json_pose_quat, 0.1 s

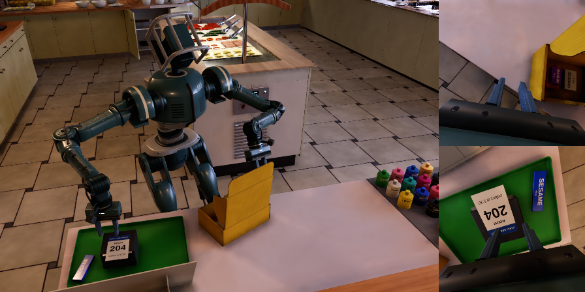R 391 -536 886, -1 -1 -100, -54 -84 1, 45. L 465 147 880, 50 -8 -86, -4 -100 7, 30. Base. Camera 1406 -795 1790, -69 52 -50, 61 79 -2
{"right": {"position": [0.391, -0.536, 0.886], "rotation": [0.005, 0.959, -0.283, -0.002], "gripper": 0.045}, "left": {"position": [0.465, 0.147, 0.880], "rotation": [0.041, 0.965, -0.009, 0.258], "gripper": 0.030}, "base": [0.000, 0.000, 0.000]}

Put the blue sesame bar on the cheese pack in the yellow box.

{"right": {"position": [0.378, -0.590, 0.883], "rotation": [0.006, 0.943, -0.333, -0.002]}}
